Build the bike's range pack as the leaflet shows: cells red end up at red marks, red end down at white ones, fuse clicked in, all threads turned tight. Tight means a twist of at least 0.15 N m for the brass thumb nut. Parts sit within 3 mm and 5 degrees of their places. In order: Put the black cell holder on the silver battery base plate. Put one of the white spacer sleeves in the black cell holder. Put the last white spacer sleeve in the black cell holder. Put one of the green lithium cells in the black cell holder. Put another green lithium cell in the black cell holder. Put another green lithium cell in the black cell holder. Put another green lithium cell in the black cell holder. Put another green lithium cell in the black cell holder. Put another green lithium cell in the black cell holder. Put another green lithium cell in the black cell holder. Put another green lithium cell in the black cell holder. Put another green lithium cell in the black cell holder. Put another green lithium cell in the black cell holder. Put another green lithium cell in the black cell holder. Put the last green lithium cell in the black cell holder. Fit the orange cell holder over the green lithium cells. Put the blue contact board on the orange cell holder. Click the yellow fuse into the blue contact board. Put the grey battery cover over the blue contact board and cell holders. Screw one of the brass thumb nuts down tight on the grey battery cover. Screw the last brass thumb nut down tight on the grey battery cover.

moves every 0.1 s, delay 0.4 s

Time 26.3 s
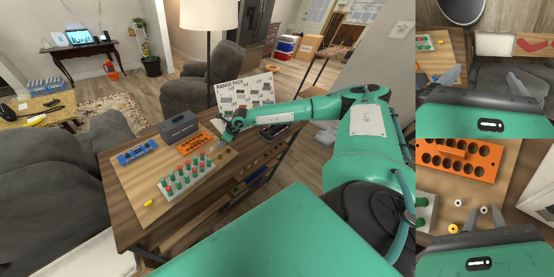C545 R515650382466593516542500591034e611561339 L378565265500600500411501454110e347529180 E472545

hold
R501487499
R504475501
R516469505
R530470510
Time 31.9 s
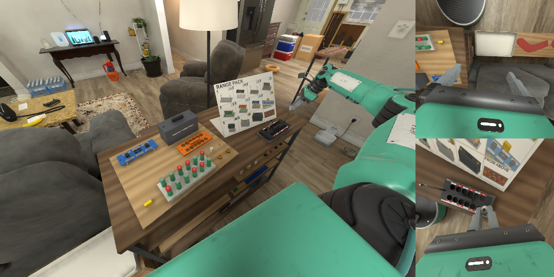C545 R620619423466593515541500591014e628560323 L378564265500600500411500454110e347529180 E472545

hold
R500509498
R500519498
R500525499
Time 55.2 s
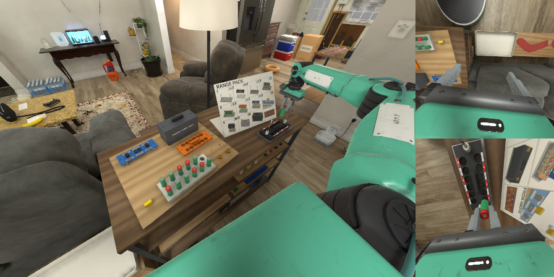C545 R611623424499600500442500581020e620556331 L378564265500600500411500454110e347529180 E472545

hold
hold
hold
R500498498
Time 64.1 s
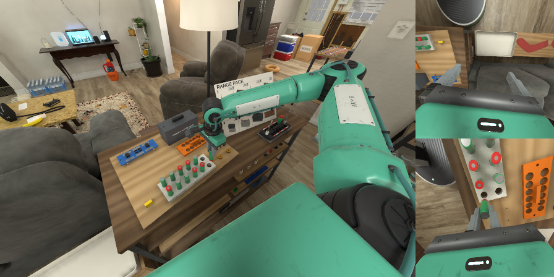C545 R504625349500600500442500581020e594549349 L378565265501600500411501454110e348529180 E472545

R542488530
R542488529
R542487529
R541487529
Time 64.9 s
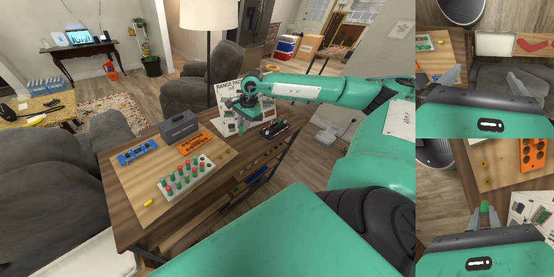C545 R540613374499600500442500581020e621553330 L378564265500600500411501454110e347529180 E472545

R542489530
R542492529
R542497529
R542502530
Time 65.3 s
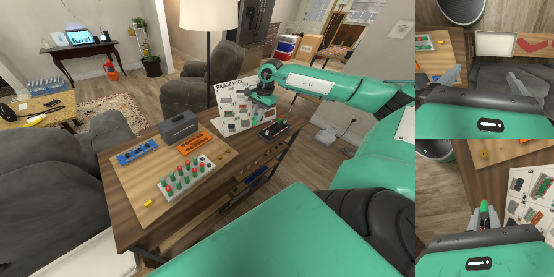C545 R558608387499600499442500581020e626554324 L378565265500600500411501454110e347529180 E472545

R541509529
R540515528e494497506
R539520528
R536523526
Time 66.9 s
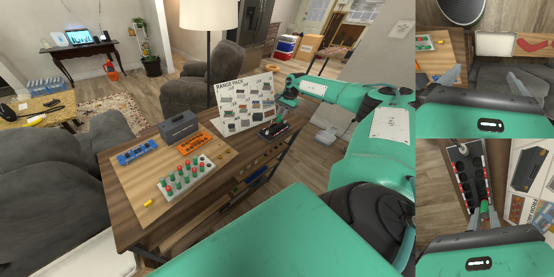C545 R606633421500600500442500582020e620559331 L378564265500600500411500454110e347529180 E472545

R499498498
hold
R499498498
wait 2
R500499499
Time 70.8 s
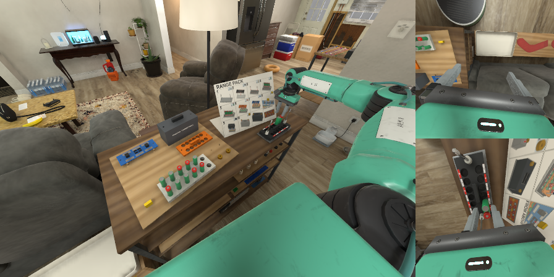C545 R602624418501600500442500582030e622557329 L378564265500600500411500454110e347529180 E472545

R457492467e501496498
R457495467
R457498468
R457501468
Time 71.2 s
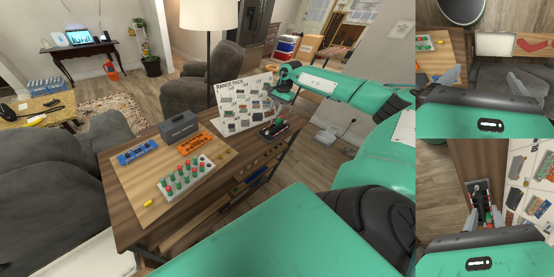C545 R585616406501600501442500582033e627557324 L378565265500600500411500454110e347529180 E472545

R457503468
R457504467
R457505467e487492513
R457505468
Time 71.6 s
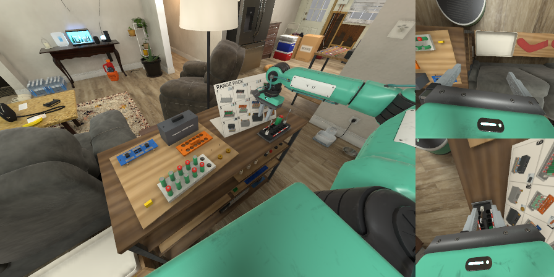C545 R566614393501600501442500582033e628556323 L378565265500600500411500454110e347529180 E472545

R457504468
R458504468
R458504468
R458505468
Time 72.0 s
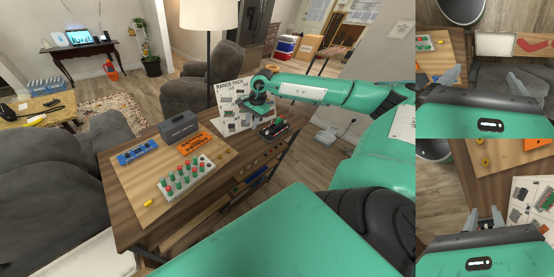C545 R547616379501600501442500582033e624554326 L378564265500600500411500454110e347529180 E472545

R458504468e469491523
R458504468e467489523
R457504468e464489523
R458505469
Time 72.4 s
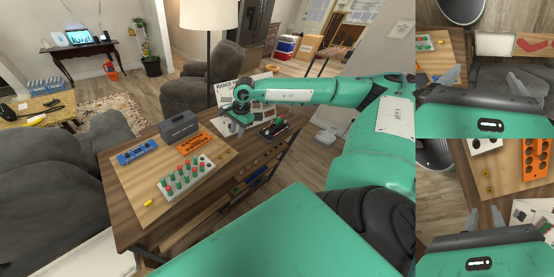C545 R528618366501600501442500582033e616551334 L378564265500600500411500454110e347529180 E472545

R459505469
R461509470
R465514473499500501503e458500517
R478518482
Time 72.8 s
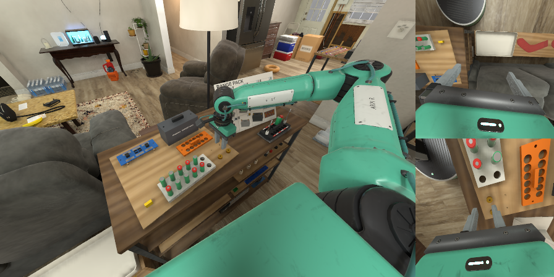C545 R509620352501600501442500582033e602547344 L378565265500600500411500454110e348529180 E472545

R490517491
R498511497
hold
hold
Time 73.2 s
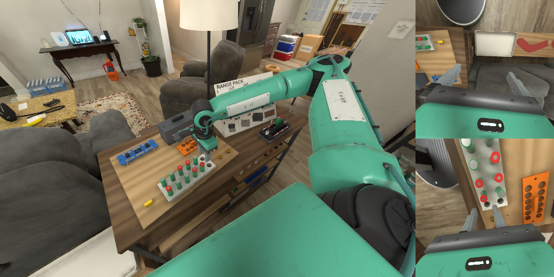C545 R493626340500600500442500582036e583546353 L378565265500600500411501454110e348529180 E472545

R501499499
hold
hold
R502500500
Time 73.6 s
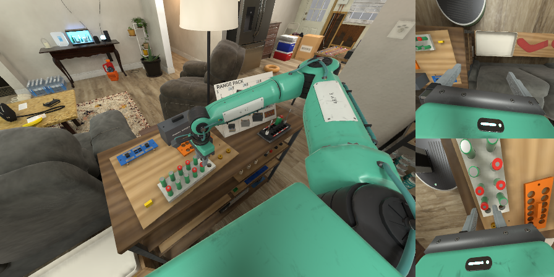C545 R491630339500600500442500582036e578548355 L378565265500600500411501454110e348529180 E472545

hold
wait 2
R501507500
R501514500
R501517499
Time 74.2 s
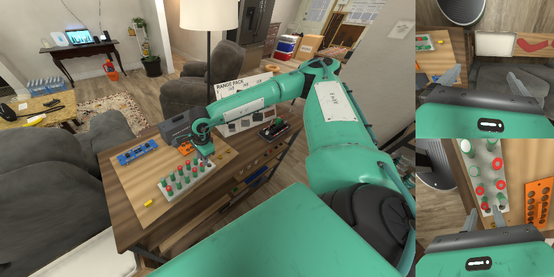C545 R491630339500600500442500582036e579548355 L378565265501600500411501454110e348529180 E472545

R501516499
R501514499
R501512500
R501507500
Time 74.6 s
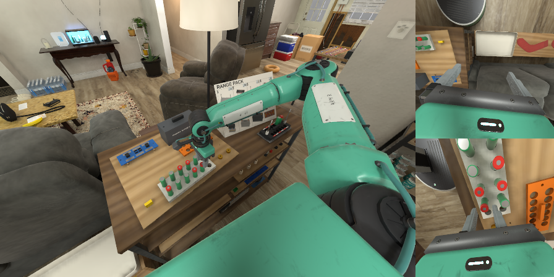C545 R491634340500600500442500582036e578550355 L378565265501600500411501454110e348529180 E472545

hold
hold
R501499499500500500474
hold
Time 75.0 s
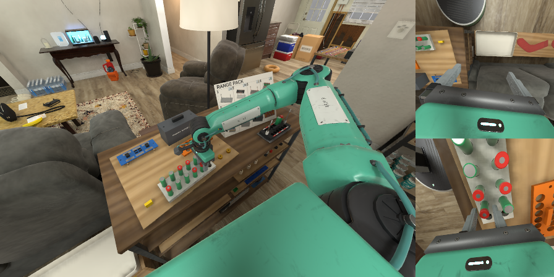C545 R492640339500600500442500582036e577554356 L378565265501600500411501454110e348529180 E472545

hold
hold
hold
hold
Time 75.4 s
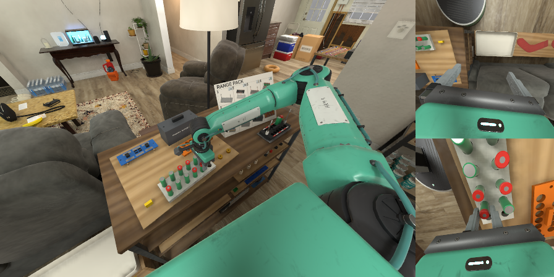C545 R492640340500600500442500582021e577554356 L378565265501600500411501454110e348529180 E472545

R500487499
R501474500e502485497
R504467502e507481495
R509467505
R521470513
R533475522
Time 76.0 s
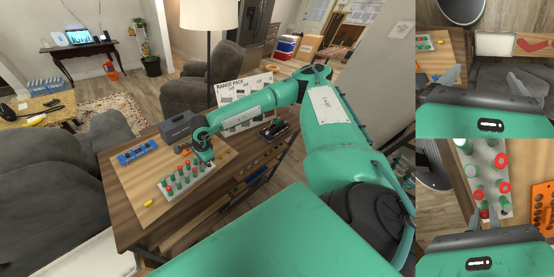C545 R491637339500600500442500582020e578553356 L378565265501600500411501454110e348529180 E472545

R541481528
R544485530e542502479
R543487531e539502478
R543487531e537503477
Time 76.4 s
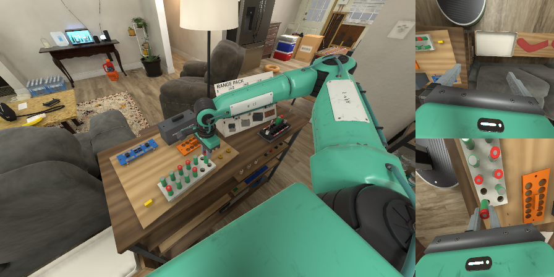C545 R498623344500600500442500582020e586546352 L378564265501600500411501454110e348529180 E472545

R543487530
R543486531
R544487531
R544487531501500500500
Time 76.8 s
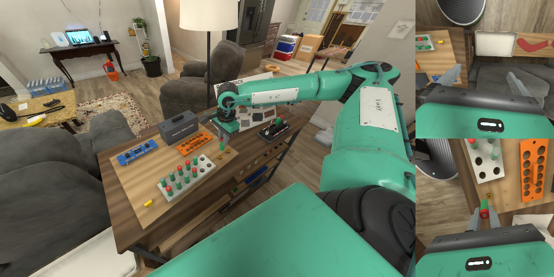C545 R516617357500600500442500582020e605547342 L378565265501600500411501454110e347529180 E472545

R543486531
R543486530
R543486531e510501489
R543487531
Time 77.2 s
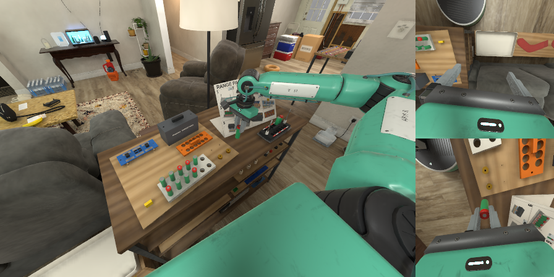C545 R536611371500600499442500582020e618551332 L378565265501600500411501454110e347529180 E472545

R543488531
R543491531
R543496531
R544502531
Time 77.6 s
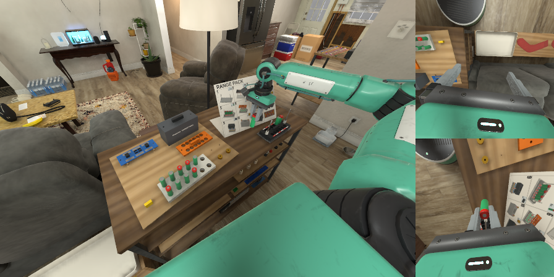C545 R555606384499600500442500582020e625554325 L378565265500600500411501454110e347529180 E472545

R543509531
R542514531e495497505
R539519529
R537524527
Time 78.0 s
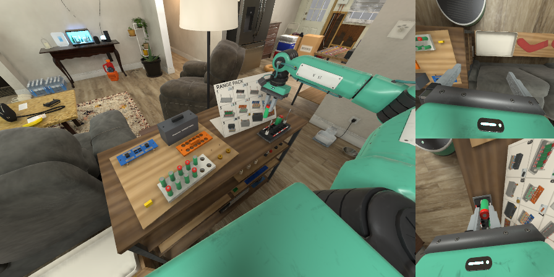C545 R574604398499600499442500582020e628555322 L378565265500600500411501454110e347529180 E472545

R531532522
R523536517
R512535510
R503530503
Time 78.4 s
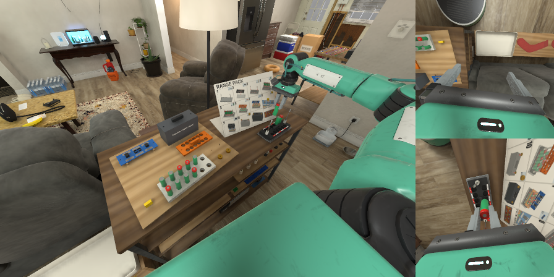C545 R593611411499600499442501582020e626555324 L378564265500600500411500454110e347529180 E472545

R499524500
R499520499
R499511499
hold
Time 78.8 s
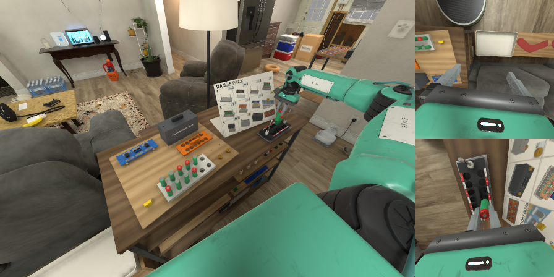C545 R601624417500600499442501582020e623557328 L378564265500600500411500454110e347529180 E472545

hold
hold
hold
hold
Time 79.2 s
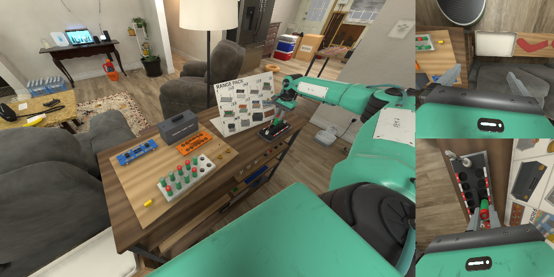C545 R602633417500600500442500582020e622559329 L378564265500600500411500454110e347529180 E472545

R498498498
hold
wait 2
R500499499
R500501499500500501500
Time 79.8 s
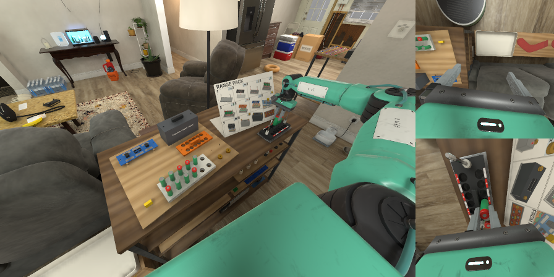C545 R601633417500600500442500582020e622559329 L378564265500600500411500454110e347529180 E472545

R500502499
R500503499
R500504499
R500505499
R499504498
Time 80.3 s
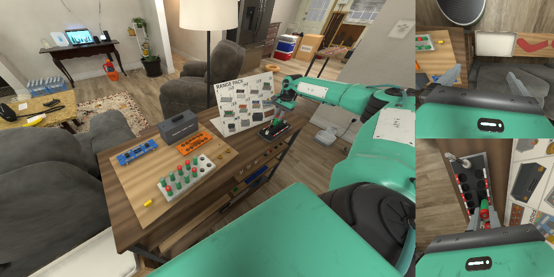C545 R601634417499600500442500582020e622559329 L378564265500600500411500454110e347529180 E472545

R499504498
R500504499
R500504499
R500504499
